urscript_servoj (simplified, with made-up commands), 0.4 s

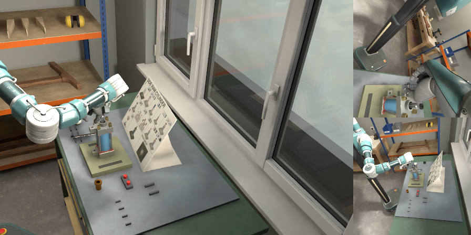R joints -40 65 42 97 113 -101 -120, 289 -438 1076, 21 15 -97, -36 93 7, 12, tips 15 28 125, 15 66 126, 6 43 75, -10 40 66, -21 39 60. Torso joints 868. Base. Camera -694 -1205 1920, 77 31 -56, 40 -91 6
servoj([-0.6913, 1.1338, 0.7405, 1.6894, 1.9763, -1.7687, -2.1007])
rq_move(224)
set_thumb([0.015, 0.028, 0.125])
set_index([0.015, 0.066, 0.126])
set_middle([0.006, 0.043, 0.075])
set_ring([-0.010, 0.040, 0.066])
set_little([-0.021, 0.039, 0.060])
set_torso([0.868])
set_base([0.000, 0.000, 0.0000])

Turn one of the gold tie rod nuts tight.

servoj([-0.5779, 1.1253, 0.5842, 1.5892, 2.0287, -1.7010, -2.4494])
set_thumb([0.016, 0.027, 0.124])
set_middle([0.006, 0.043, 0.074])
set_ring([-0.010, 0.040, 0.065])
set_little([-0.021, 0.039, 0.059])
set_base([0.000, 0.000, -0.0001])
